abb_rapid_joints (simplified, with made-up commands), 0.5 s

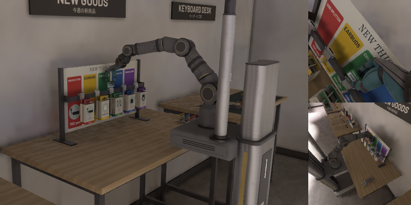R joints 6 36 15 68 -9 38 -2, 656 59 270, 4 -1 -100, 98 17 3, 14, tips 13 26 105, 18 52 105, 4 52 105. Torso joints 574. Base. Camera -687 1516 622, 57 -79 -22, -81 -59 3
MoveAbsJ [6.1,35.7,15.2,67.9,-8.7,38.5,-2.0], v10, fine, tool0;
g_MoveTo 13.9;
Set_thumb [12.8,26.0,104.7];
Set_index [18.1,52.4,105.2];
Set_middle [3.6,52.5,105.4];
Set_torso [574.5];
Set_base [0.0,0.0,0.0];

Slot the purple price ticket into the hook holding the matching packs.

MoveAbsJ [7.8,32.3,16.2,66.5,-7.2,43.3,-3.7], v60, fine, tool0;
g_MoveTo 14.9;
Set_thumb [12.9,25.7,104.7];
Set_index [18.1,53.0,105.2];
Set_middle [3.7,53.0,105.4];
Set_base [0.1,-0.1,0.0];
